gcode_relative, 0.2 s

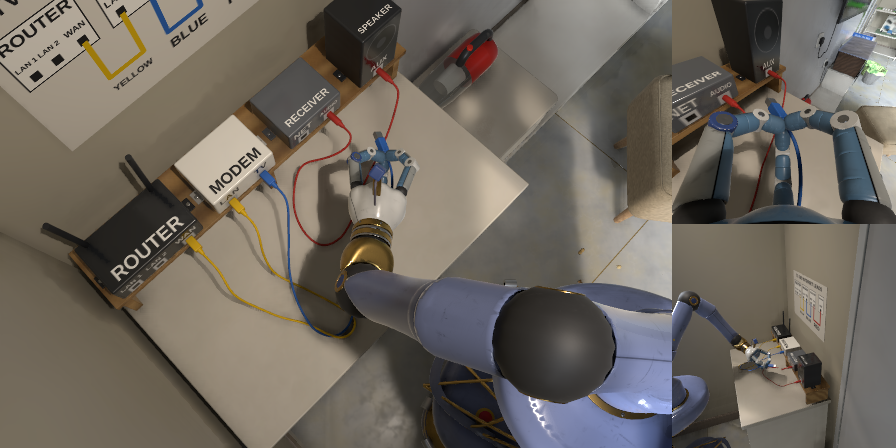R 532 -98 150, 32 -89 -32, -90 -18 -40, 2, tips 0 -7 130, 9 3 132, -9 3 132. Camera 408 256 996, 15 -24 -96, -86 -51 -1

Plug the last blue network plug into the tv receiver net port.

G91 G1 X27.4 Y13.1 Z-2.3 A-9.5 B6.5 C7.7 S0.0
